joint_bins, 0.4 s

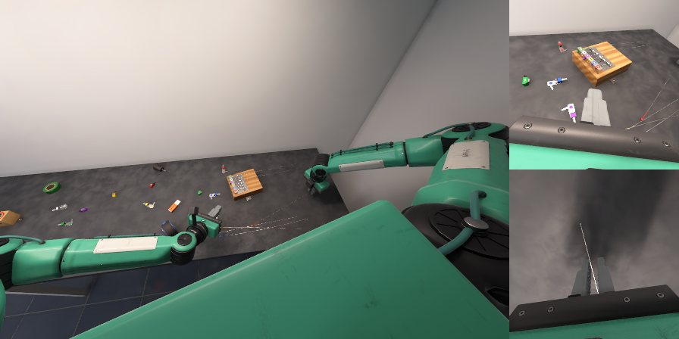R joints 68 72 -111 106 64 -55 -53, 427 -460 27, 0 -7 -100, -99 -13 1, 11. L joints 64 33 -119 119 155 53 98, 460 -8 114, 65 -60 -47, -68 -73 0, 0. Torso joints 809. Base. Head -22 51. Camera 125 -30 754, 57 -23 -78, -38 -93 0

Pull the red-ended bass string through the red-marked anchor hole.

125 119 127 121 126 130 126 25 128 128 128 128 128 128 128 0 128 128 128 128 128 128
